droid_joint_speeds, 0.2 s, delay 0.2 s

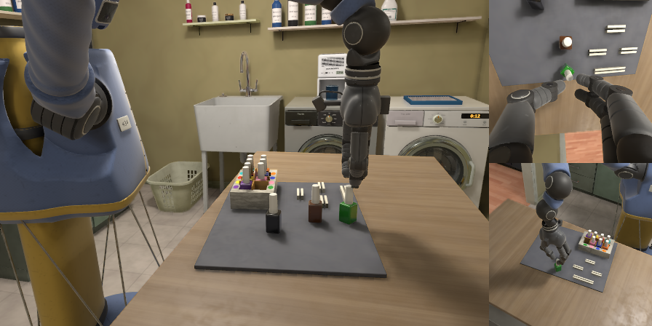R joints -31 131 28 99 -67 37 54, 733 -500 115, 3 13 -99, 26 96 14, 17, tips 0 -21 176, 15 19 178, -15 19 178. Torso joints 487. Base. Camera 506 -1176 348, 1 96 -29, 100 -2 -3

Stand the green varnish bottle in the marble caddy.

[-0.02, 0.00, 0.00, 0.00, 0.01, -0.01, 0.01, 0.87, 0.000, -0.013, 0.001, 0.000, 0.011, 0.000, 0.000, 0.013, -0.001, 0.000, 0.000, 0.000, 0.00]
